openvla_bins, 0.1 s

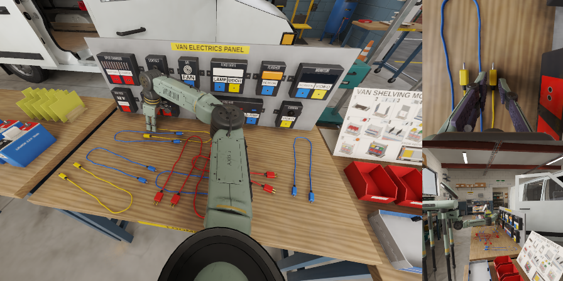R -291 -73 773, -25 65 71, 11 -71 69, 22. Base. Head 8 46. Camera 530, 0 -69 -72

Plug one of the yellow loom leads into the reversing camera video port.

128 128 128 128 128 128 0 128 128 128 128 128
